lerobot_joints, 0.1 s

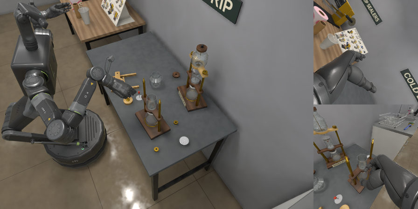R joints 91 68 -59 120 56 -89 107, 538 -313 283, 43 35 -83, 64 -77 0, 14, tips 15 25 124, 16 65 124, 6 43 73, -10 40 65, -21 39 59. L joints -6 22 110 143 91 -79 87, 198 490 369, 95 -30 12, -31 -95 7, 96, tips 15 12 123, 21 -106 124, 4 -106 125, -13 -107 122, -28 -104 102. Torso joints 180. Base. Camera 496 -1075 1138, 14 59 -79, 97 -23 0
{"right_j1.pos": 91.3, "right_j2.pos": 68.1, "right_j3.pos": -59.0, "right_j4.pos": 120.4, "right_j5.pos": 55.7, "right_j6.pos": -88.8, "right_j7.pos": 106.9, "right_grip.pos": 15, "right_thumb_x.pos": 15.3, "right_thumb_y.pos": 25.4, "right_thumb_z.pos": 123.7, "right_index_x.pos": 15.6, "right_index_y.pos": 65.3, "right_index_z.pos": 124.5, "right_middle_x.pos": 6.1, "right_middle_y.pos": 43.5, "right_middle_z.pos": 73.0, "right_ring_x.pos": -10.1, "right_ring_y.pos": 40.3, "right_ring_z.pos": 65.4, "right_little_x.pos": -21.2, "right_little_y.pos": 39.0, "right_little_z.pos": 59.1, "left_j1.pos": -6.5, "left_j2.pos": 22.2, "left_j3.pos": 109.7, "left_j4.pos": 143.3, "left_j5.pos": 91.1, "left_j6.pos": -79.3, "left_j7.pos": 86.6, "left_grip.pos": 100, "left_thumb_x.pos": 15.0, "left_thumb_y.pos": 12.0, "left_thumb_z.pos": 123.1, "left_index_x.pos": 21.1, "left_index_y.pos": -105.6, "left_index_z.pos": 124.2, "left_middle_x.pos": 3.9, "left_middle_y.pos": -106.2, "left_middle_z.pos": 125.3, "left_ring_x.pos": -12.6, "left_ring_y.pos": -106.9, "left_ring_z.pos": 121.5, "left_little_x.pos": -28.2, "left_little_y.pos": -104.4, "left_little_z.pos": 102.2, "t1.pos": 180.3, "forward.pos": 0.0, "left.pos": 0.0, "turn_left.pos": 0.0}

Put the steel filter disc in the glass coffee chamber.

{"right_j1.pos": 91.0, "right_j2.pos": 67.6, "right_j3.pos": -58.6, "right_j4.pos": 121.3, "right_j5.pos": 60.0, "right_j6.pos": -86.2, "right_j7.pos": 99.5, "right_grip.pos": 19, "right_thumb_x.pos": 15.1, "right_thumb_y.pos": 23.4, "right_thumb_z.pos": 124.3, "right_index_x.pos": 15.4, "right_index_y.pos": 69.7, "right_index_z.pos": 125.4, "right_middle_x.pos": 5.8, "right_middle_y.pos": 43.5, "right_middle_z.pos": 74.8, "right_ring_x.pos": -10.0, "right_ring_y.pos": 41.0, "right_ring_z.pos": 66.1, "right_little_x.pos": -21.1, "right_little_y.pos": 39.0, "right_little_z.pos": 60.5, "left_j1.pos": -6.5, "left_j2.pos": 22.3, "left_j3.pos": 109.7, "left_j4.pos": 143.2, "left_j5.pos": 91.1, "left_j6.pos": -79.3, "left_j7.pos": 86.6, "left_grip.pos": 100, "left_thumb_x.pos": 15.0, "left_thumb_y.pos": 11.9, "left_thumb_z.pos": 123.1, "left_index_x.pos": 21.1, "left_index_y.pos": -105.6, "left_index_z.pos": 124.2, "left_middle_x.pos": 3.9, "left_middle_y.pos": -106.2, "left_middle_z.pos": 125.3, "left_ring_x.pos": -12.6, "left_ring_y.pos": -106.9, "left_ring_z.pos": 121.5, "left_little_x.pos": -28.2, "left_little_y.pos": -104.4, "left_little_z.pos": 102.2, "t1.pos": 180.3, "forward.pos": 0.0, "left.pos": 0.0, "turn_left.pos": 0.0}
